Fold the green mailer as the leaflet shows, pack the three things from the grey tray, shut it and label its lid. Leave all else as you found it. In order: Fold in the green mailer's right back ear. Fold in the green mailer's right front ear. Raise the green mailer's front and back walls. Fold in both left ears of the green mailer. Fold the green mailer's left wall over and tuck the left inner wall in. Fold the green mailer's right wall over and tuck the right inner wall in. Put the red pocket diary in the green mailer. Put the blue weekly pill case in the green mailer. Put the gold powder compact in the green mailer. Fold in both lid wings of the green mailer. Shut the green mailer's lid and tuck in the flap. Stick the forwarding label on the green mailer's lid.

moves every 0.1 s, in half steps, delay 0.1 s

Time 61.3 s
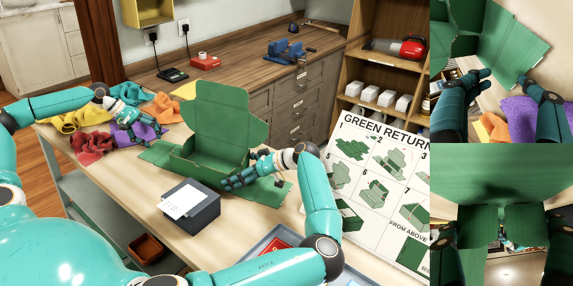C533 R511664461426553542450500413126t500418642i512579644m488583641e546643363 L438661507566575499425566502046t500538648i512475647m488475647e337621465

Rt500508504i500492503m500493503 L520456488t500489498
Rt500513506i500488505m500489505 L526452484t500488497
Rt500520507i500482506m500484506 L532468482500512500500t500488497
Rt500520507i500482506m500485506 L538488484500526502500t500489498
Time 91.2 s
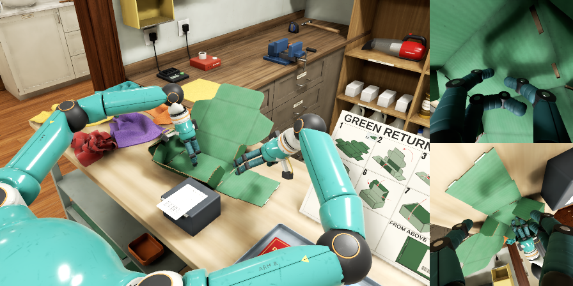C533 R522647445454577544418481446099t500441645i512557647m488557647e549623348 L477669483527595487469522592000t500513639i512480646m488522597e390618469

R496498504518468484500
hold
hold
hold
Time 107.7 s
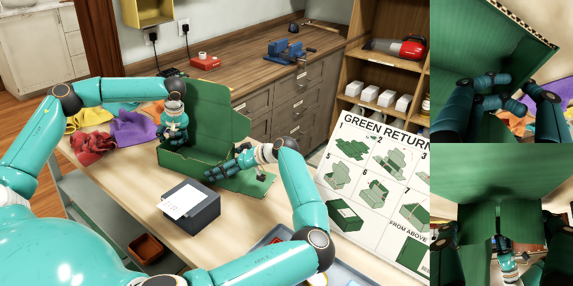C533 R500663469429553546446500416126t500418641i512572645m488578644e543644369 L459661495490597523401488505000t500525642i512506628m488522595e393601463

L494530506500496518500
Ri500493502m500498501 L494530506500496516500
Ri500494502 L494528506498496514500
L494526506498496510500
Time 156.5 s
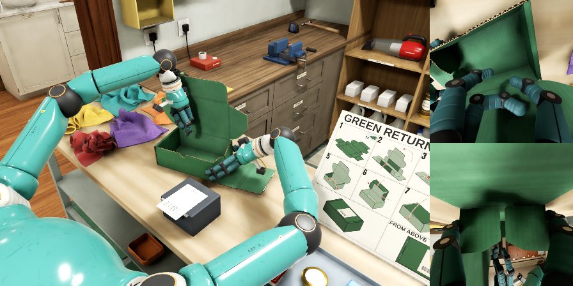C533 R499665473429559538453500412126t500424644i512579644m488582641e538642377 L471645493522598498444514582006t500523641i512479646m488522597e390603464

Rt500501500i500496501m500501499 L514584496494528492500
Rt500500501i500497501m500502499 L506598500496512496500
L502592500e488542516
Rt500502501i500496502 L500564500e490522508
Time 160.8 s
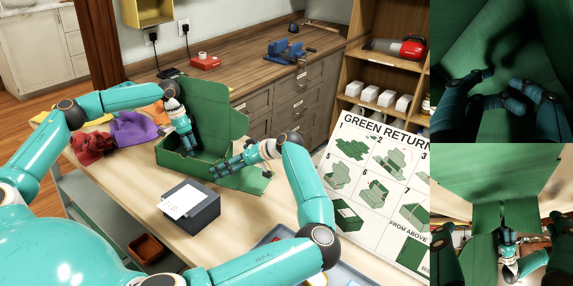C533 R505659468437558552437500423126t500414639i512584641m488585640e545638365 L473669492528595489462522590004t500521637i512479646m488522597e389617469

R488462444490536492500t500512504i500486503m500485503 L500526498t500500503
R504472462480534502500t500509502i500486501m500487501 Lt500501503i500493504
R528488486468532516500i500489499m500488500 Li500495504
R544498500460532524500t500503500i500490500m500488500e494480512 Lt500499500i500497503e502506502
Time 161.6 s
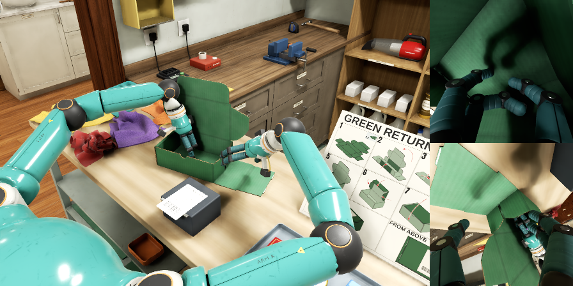C533 R514651457454573551412466468099t500436646i512552647m488552647e547624355 L474669492528595489462522590002t500520637i512480646m488522597e389617469

R546498504460532526500t500509499i500488500m500488500e488490532 Lt500502503
R546498504460532526500t500509500i500488500m500488500 Lt500502503i500496503
R546502502458532526500t500510500i500488500m500488500 Lt500501502i500495503
R546498502458532526500t500510500i500488500m500488500 Li500494504
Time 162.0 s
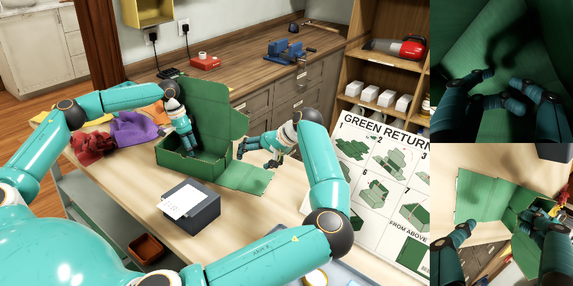C533 R523650456449577540417444502073t500448646i512539647m488538647e545622361 L474669492528595489462522590004t500522639i512480646m488522597e389617469

R544500502460532526500t500510500i500495500m500495500 Lt500499499
R540516500474540520500t500510500i500494500m500495500 Lt500499497i500493504
R532540494492548512500t500512500m500497500e528510444 Lt500500497i500492504
R522556492500542506500t500512500 Lt500501500
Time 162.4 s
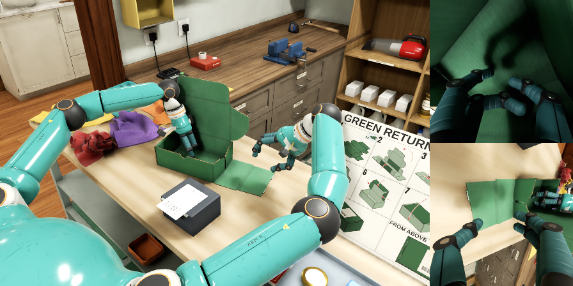C533 R532651456444576534434435538052t500460646i512529647m488528647e542622367 L474669492528595489462522590003t500520638i512480646m488522597e389617469

R510564496502526504500t500504499i500496499m500496499 Lt500502502i500492503
R502554502502512502500t500501500i500499500m500499500 Lt500501503i500491503
R500536502t500504499i500497499m500498499 Lt500501502i500490503
R500526502t500512497i500492498m500493498
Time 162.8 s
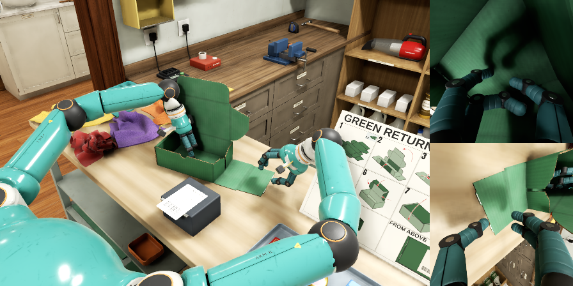C533 R535663455451574545446433551039t500469645i512525646m488525646e547627356 L474669492528595489462522590005t500522639i512479646m488522597e389617469

R500524502t500504500i500501500m500501500 Lt500499500i500493504
R500518502 Lt500498498i500494504
Rt500496502 Lt500499497i500495503
Rt500495502 Lt500500499i500496503
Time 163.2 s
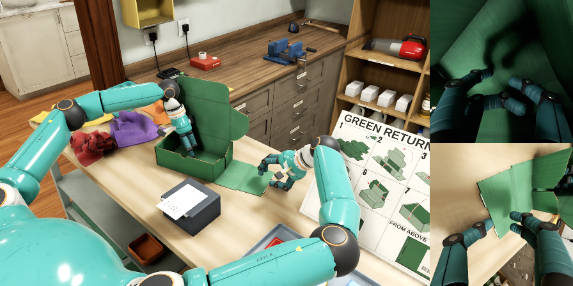C533 R535667455451574546446433550029t500478644i512523646m488524646e548628356 L474669492528595489462522590003t500521638i512479646m488522597e388617469

Rt500493502 Lt500502502
Rt500492502 Lt500502503
R496506506
R488506510t500491502
R482506512t500491502 Lt500500499
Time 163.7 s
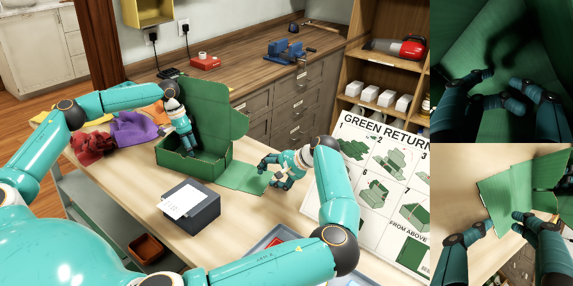C533 R534666455451574546446433550032t500476644i512525646m488525646e548628356 L474669492528595489462522590004t500522639i512480646m488522597e389617469

R480508512t500491502 Lt500498498
R484508510t500492503 Lt500498497
Rt500493503 Lt500499500
R488510506 Lt500502502
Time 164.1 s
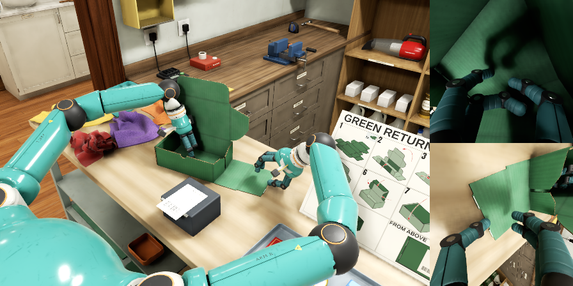C533 R532665456452574546445433551037t500472645i512525646m488525646e547628357 L474669492528595489462522590002t500520637i512481646m488522597e389617469

R488506506 Li500494504
R488502506t500496502 Lt500502503i500493504
R488496506t500498501 Lt500501502
R488492506t500500501e496492506 Lt500500499i500492504
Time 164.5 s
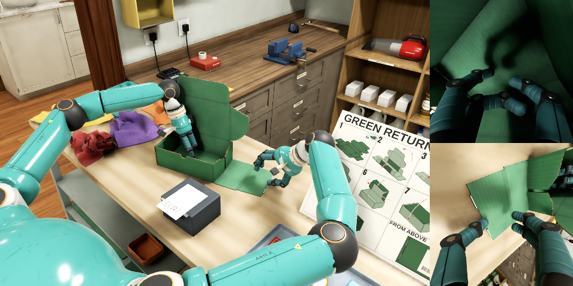C533 R532664457452575546445434551041t500468647i512525646m488525646e547627357 L474669492528595489462522590003t500521639i512480646m488522597e389617469

R488486506t500503500e496486504 Lt500500497i500491503
R488474508t500507499 Lt500502497
R484466508t500510498 Lt500500499
R478458510t500512497 Lt500501502i500493504
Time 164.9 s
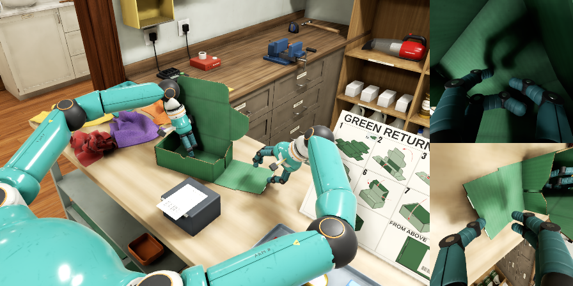C533 R531660457452575546445434551044t500464648i512525646m488525646e547625358 L474669492527596489462522590004t500522637i512479645m488522597e388617469

R472454514t500513497 Lt500500503i500494504
R466468520498498502500t500512498 Lt500501503i500495504
R464490524498500500500t500510498 Lt500500501i500496503
R468508522498500498500 Lt500499499i500496503
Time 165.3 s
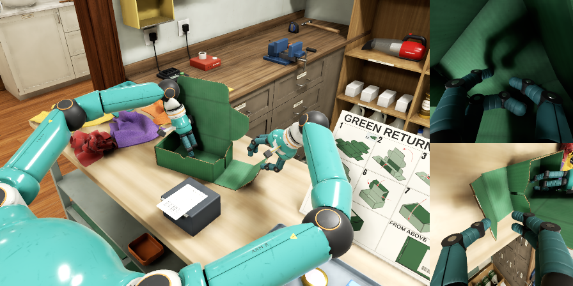C533 R526652460452575545445434551033t500475645i512525646m488525646e545622361 L473669492528595489462521590004t500522639i512479646m488522597e388617469

R474520520t500502500 Lt500497497
R478524518t500497502 Lt500498497
R480520516498500500500t500495502 Lt500501500i500494503
R488510510t500496502 Lt500502503
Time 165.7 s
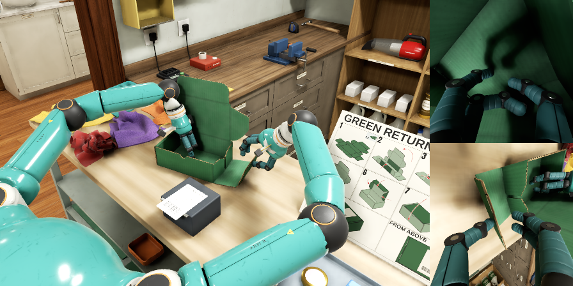C533 R521654463453576544444435552030t500479644i512525646m488525646e544622364 L474669492528595489462522590002t500519636i512480646m488522597e388617469

Rt500496501 Lt500502503
Rt500497501 Lt500502502i500495503
Lt500501501i500496503
Lt500500499i500497503
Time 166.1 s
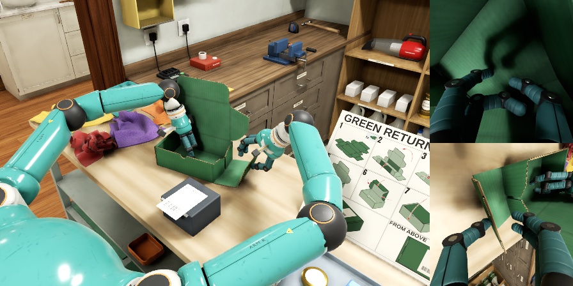C533 R520655463453577544444436552035t500473646i512525646m488525646e543622365 L474669492528595489462522590004t500521639i512479646m488522597e388617469

R500502502 Lt500499497
Ri500498500m500498500 Lt500501497i500498503
Rt500501499i500496500m500496500 Lt500501500i500498503
Ri500496500 Lt500501502
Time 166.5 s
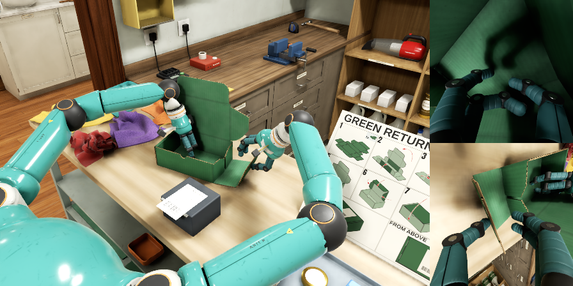C533 R520655463453577544444436552035t500472646i512525646m488524646e544622364 L474669492528595489462522590003t500521636i512480646m488522597e389617469

Ri500496500m500496500 Lt500501503
Rt500501500i500496500m500496500 Lt500501503
Rt500501500i500496500m500496500
Rt500501500i500496500m500496500 Lt500499500i500497503
Rt500501500i500496500m500496500 Lt500498498i500496503
Ri500496500m500496500 Lt500499497
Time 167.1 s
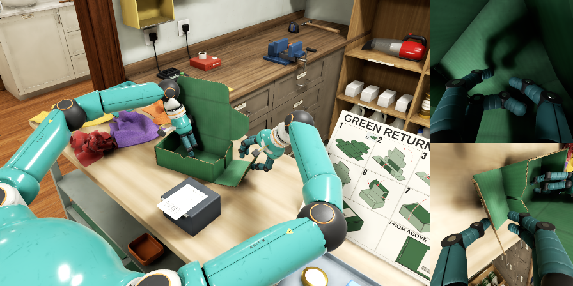C533 R520655463453577544444436552029t500472646i512518646m488518646e544622364 L474669492528595489462522590004t500521639i512480646m488522597e389617469

Ri500496500m500496500 Lt500499498i500495503
Ri500496500m500496500 Lt500502501i500494503
Rt500501500i500496500m500496500 Lt500502503
Ri500495500m500496500 Lt500502503
Ri500495500m500496500 Lt500501502
Ri500495500m500496500 Lt500501500
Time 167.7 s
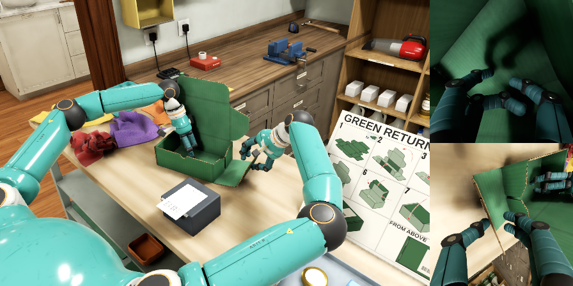C533 R520655463453577544444436552022t500472646i512511646m488511646e544622364 L474669492528595489462522590004t500521639i512479646m488522597e389617469

Ri500495500m500496500 Lt500500498i500496503
Ri500496500m500496500 Lt500499497
Rt500503499i500499499m500499499 Lt500499498i500497503
Rt500512497i500494497m500495497 Lt500501501
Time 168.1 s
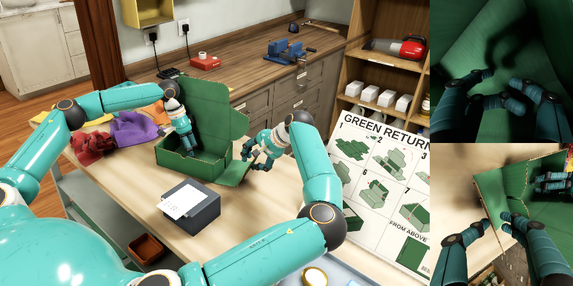C533 R520655463453577544444436552017t500472646i512505647m488507646e544622364 L474669492528595489462522590003t500521637i512480646m488522597e388617469

Rt500522492i500488493m500488493 Lt500502503
Rt500527488i500482490m500483491 Li500497503
Rt500520490i500487492 Lt500501502
Rt500520491i500488494m500482491 Lt500500501
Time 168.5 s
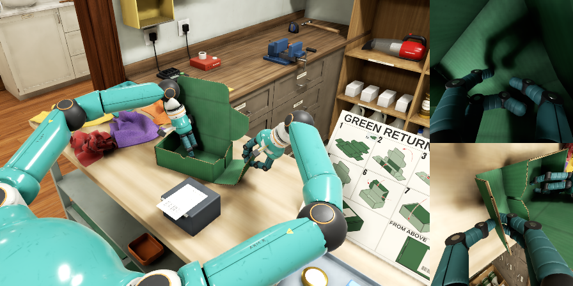C533 R520655463453577544444436552000t500483642i512497642m488502643e544622364 L474669492528595489462522590004t500522639i512480646m488522597e389617469

R500502500496500496500 Lt500498499
R500500494492500492500 Lt500497497
R490488500488500488500 Lt500498497i500496503
R476470510486500486500e474460534 Lt500501500
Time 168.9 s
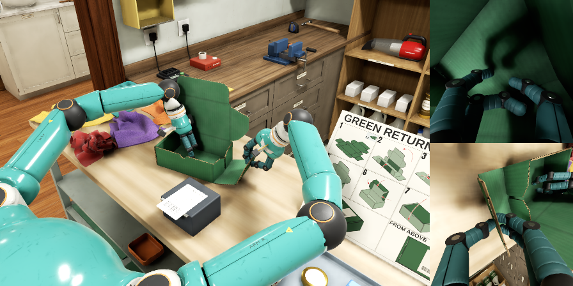C533 R520655463455579542442439554000t500483642i512496642m488501644e543621365 L474669492527595489462522590003t500520638i512480646m488522597e388617469

R464464520482500484500 Lt500502502
R458464524482500482500 Lt500503503
R454470526480500480500
R452476526478502478500 Lt500501502
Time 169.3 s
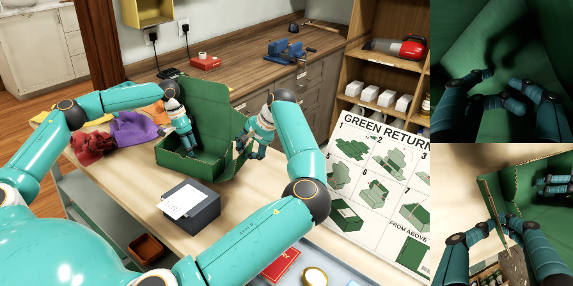C533 R514648465465588532435452559000t500483643i512496643m488501644e536613374 L474669492527595488462522590004t500521638i512480646m488522597e389617469

R450484528478502476500 Lt500499500i500497503
R448490530478500476500 Lt500499498
R446496530476500476500t500521491i500487493m500481490 Lt500499497
R448498530478502478500 Lt500500498
